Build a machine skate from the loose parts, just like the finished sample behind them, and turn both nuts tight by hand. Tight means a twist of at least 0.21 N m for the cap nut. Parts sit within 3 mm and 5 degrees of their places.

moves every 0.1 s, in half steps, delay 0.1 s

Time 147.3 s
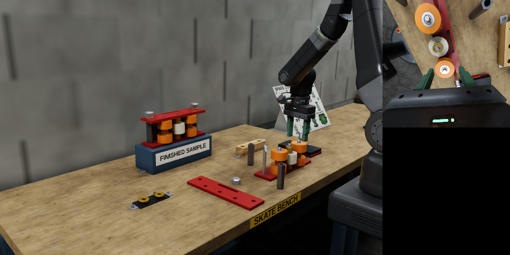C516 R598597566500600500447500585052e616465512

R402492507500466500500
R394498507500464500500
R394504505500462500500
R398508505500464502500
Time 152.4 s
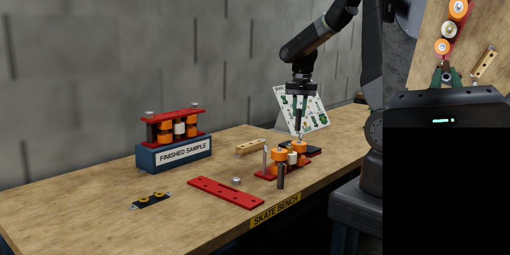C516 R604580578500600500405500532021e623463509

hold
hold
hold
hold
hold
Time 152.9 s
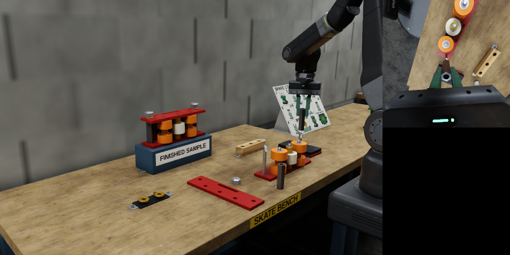C516 R606580579500600500405500531021e623463509

hold
R500500498
hold
R500498498
hold
R500498498
R500506498
R500514498
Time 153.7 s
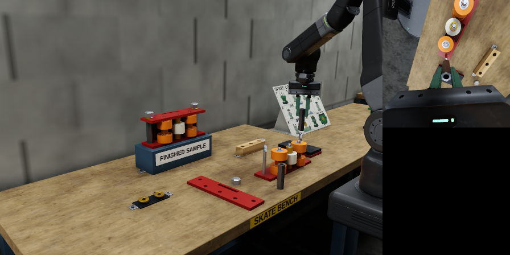C516 R606581579500600500405500531021e623463510

R502526498
R502538498
R500552498
R500562498
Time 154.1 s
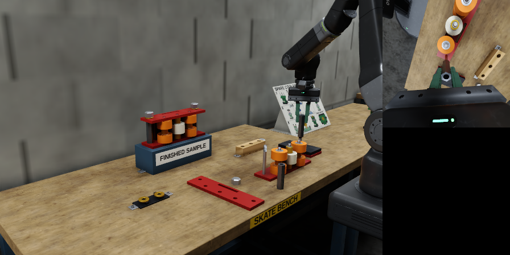C516 R606588579500600500405500531021e621464513

R500564498
R502564498
R500560500
R500552500
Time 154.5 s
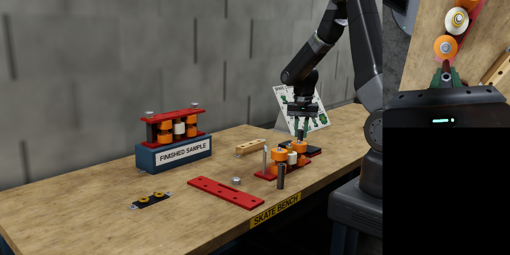C516 R606603579500600499405500531021e616469523

R502534498
R502516498
hold
hold
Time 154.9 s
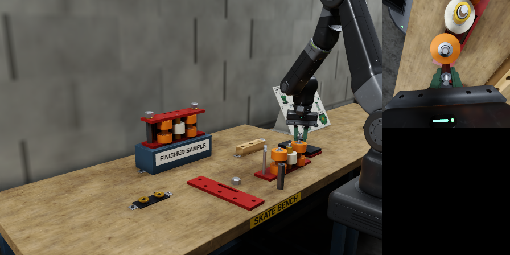C516 R606610579500600500405500531021e613473529

R500500498500500500513
hold
hold
hold
hold
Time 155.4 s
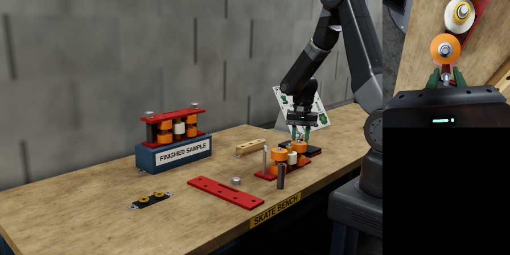C516 R606610579500600500405500531034e613473530

hold
R500484498
R500468496
R499446494502502500500
R497430488500504500506
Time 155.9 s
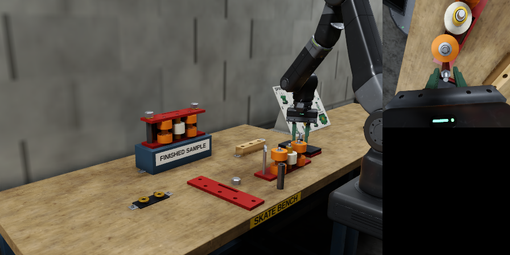C516 R606605579500600500405500531034e614472527

R487434471500512500500
R476452452500520500500
R464476429500528500500
R454494416500534500500
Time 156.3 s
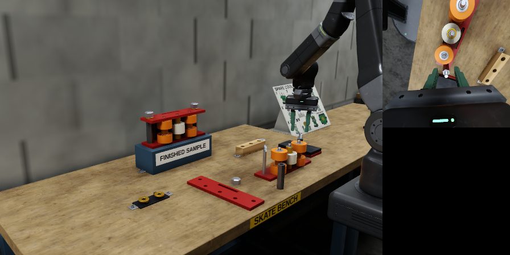C516 R601593571500600500409500542040e619465514

R452502410500536500500
R452504410498536500500
R452506410498538502500
R452506410500538502500
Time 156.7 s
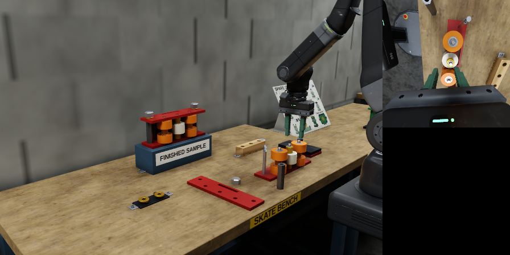C516 R591593552501600500424500565040e618462502

R452504408498538500500
R452504408498538500500
R452506410498536502500
R454510414498534502500
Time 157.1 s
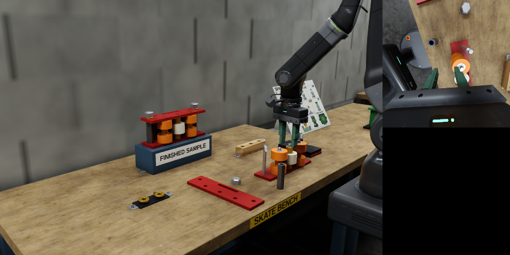C516 R580595531501600501446500584040e617461493

R461518427498530502500
R471528444498524500500
R481528470498514500500
R491524487
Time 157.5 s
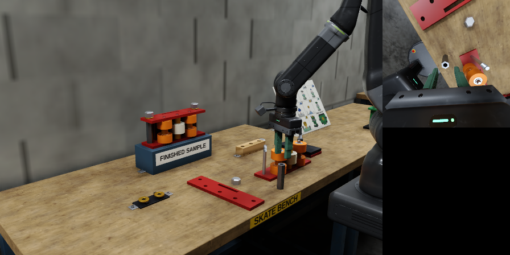C516 R573599517501600500464500593040e613461488

R500514496500502502500
hold
R502500500
hold
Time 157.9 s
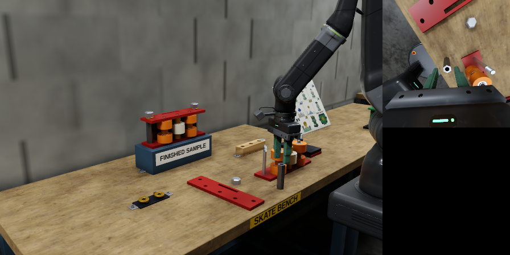C516 R572602516500600500466500594040e609462489

hold
hold
R500500502
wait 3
R502508502
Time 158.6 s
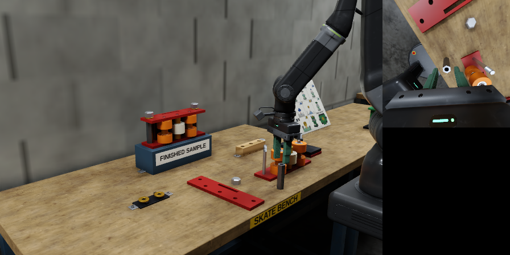C516 R572602517500600500466500594040e608463489

R502520502500498500500
R502536502500496500500
R504544502500496500500
R504538502
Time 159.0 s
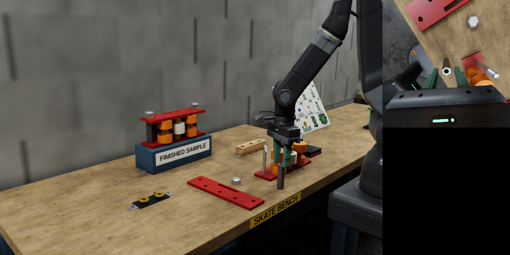C516 R572606517500600500464500593040e603464491

R502524502500498500500
R502512500
hold
hold
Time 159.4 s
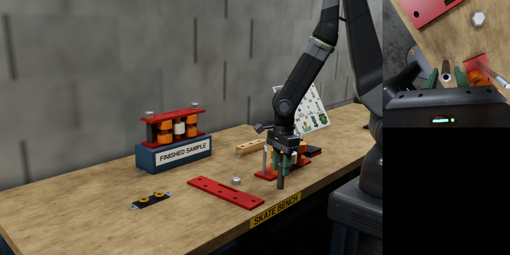C516 R572613517500600500463500593040e596468493

R502498500500500500460
hold
hold
hold
hold
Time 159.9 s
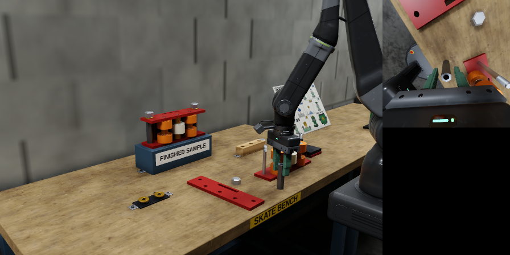C516 R572613517500600500463500593037e596468493

hold
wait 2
R500488502
R500474504
R497452512500502500500
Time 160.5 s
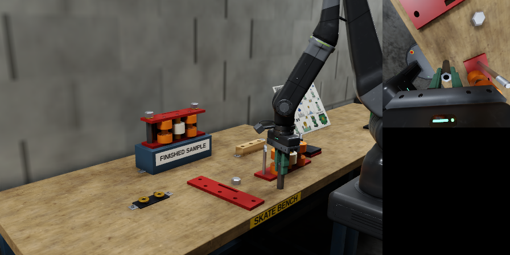C516 R572612517500600500463500593021e597467493

R494434525500506500500
R489422537500508500500
R484418546500508500500
R482420552500510500500
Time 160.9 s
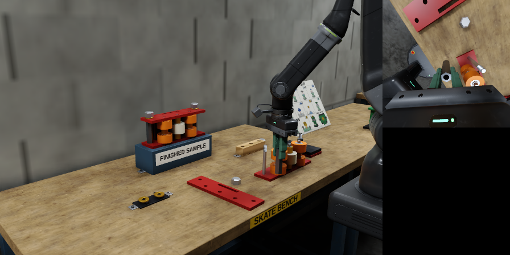C516 R571598522500600500466500594021e610462491

R481428556500512500500
R481444558500512500500
R481462558500512500500
R484480546502510500500
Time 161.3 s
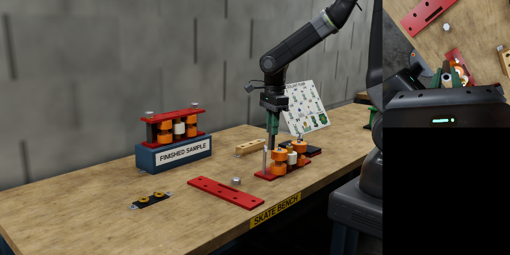C516 R567583534500600499474501597021e617460491

R490492529502506500500
R495498512
R500500504
hold
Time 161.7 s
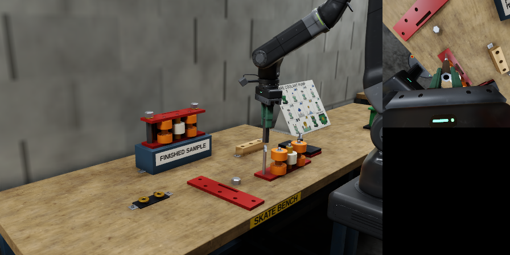C516 R564580541500600500479500598021e615461494

hold
hold
hold
R502498498
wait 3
R500506498
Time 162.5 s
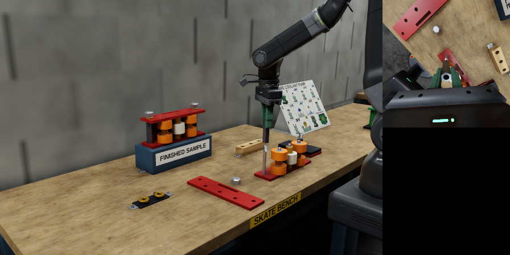C516 R564581541500600500479500598021e615461494

R500514498
R502526500
R502538500
R502552500
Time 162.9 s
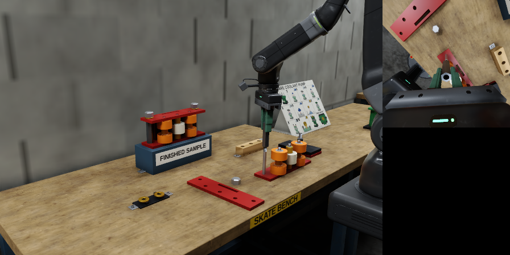C516 R564585541500600500479500598021e613462495

R502562500
R502566500
R500564498
R502560498
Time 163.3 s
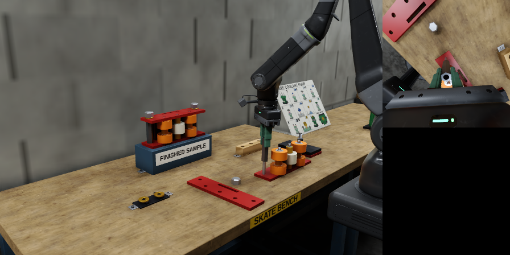C516 R564599541500600500479500598021e603466500

R502552500
R502534500
R502516498
R502504498
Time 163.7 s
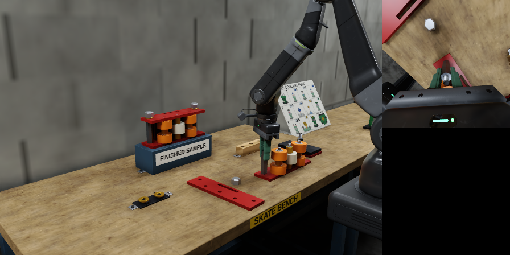C516 R564610541500600500479500598021e594471505

R502500500
hold
hold
R502500498500500500513
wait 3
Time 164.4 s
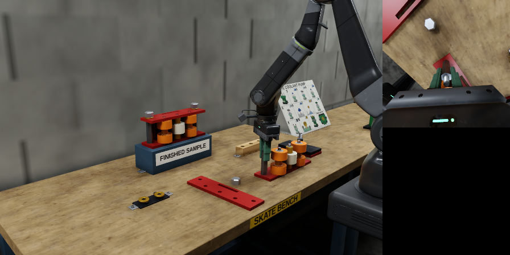C516 R564610541500600500479500598021e593471506

hold
R502498500
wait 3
R500486500
R502470500
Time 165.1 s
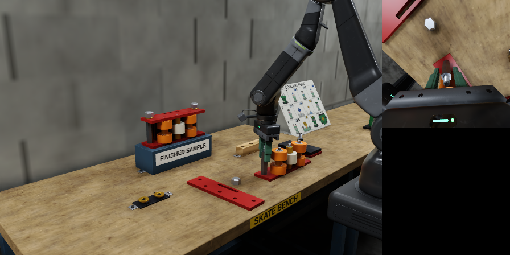C516 R564610541500600500479500598034e594471506

R504446500
R506428503500500500540
R516428517500498500540
R527442532500494500540
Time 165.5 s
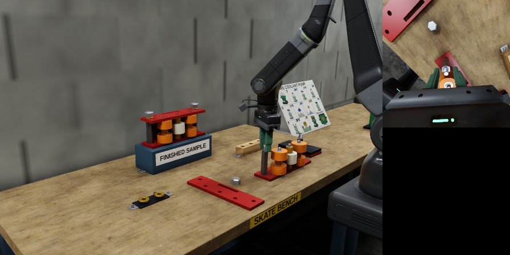C516 R564599542500600500479500598034e602466501

R543466552500490500540
R554486570500486500540
R561496579500484500540
R565500581500484500540
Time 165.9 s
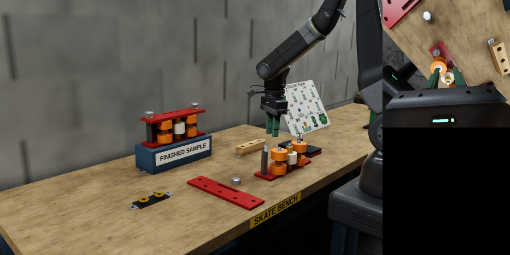C516 R573591553500600500472500596034e611464502

R567500580502484500540
R565500581502484498533
R565500581502484498500
R565502581502484500500
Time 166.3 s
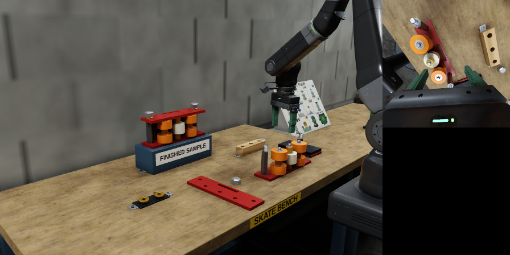C516 R587590571500600500460500592096e614466512

R565500581500484500500
R565502579500486498500
R563512577502486498500
R561522575502484500500
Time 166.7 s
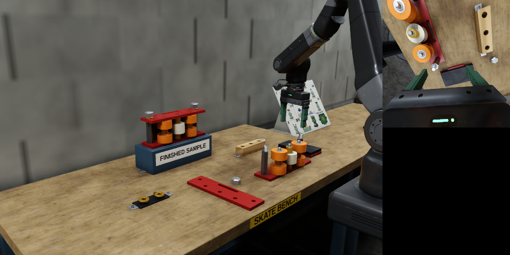C516 R600591586499600499451501587096e617469523

R558536571502486500500
R556546569502488500500
R554552568502486500500
R552554564502486498500
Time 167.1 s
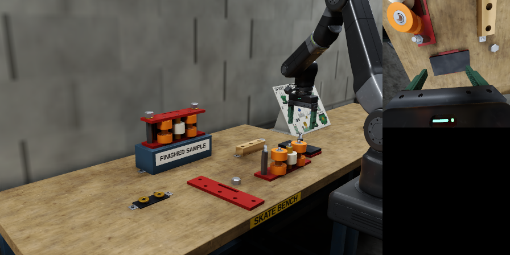C516 R614599605499600499441500581096e620476538

R543554550502490498500
R531554537502494500500
R518542521502496500500
R507528505
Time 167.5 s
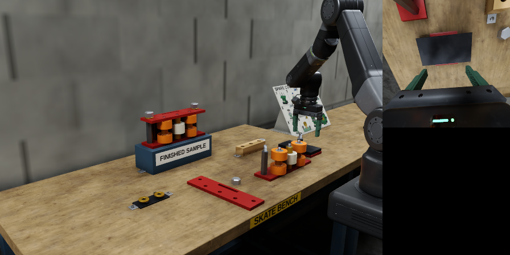C516 R624611617500600500434500575096e622486552

R500512500
R500502498500500500500
hold
hold
